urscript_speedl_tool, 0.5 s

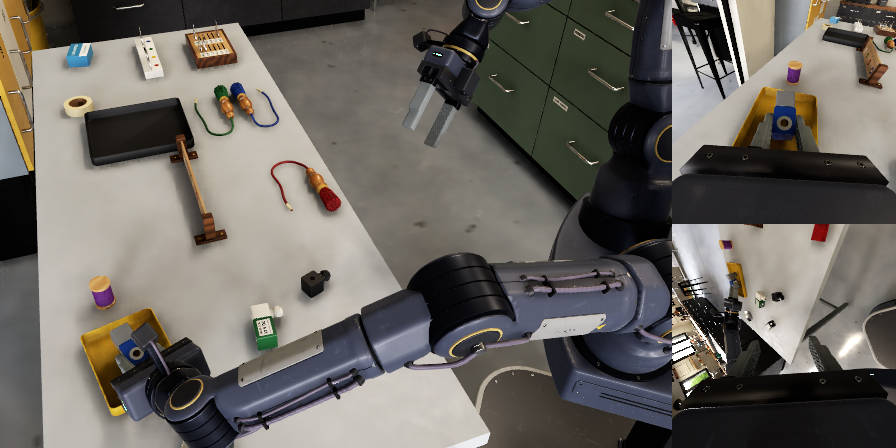R 145 551 866, -44 70 -57, 55 71 45, 70. L -274 730 555, -59 42 69, 76 -1 65, 30. Camera 764, 1 66 76, 100 -1 0

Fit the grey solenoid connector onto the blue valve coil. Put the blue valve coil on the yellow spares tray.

speedl(in_tool([0.001, 0.001, 0.000, 0.00, 0.00, 0.00]), a=5) # right
rq_move(93) # right
speedl(in_tool([-0.005, -0.001, 0.002, 0.00, 0.00, 0.00]), a=5) # left
rq_move(139) # left
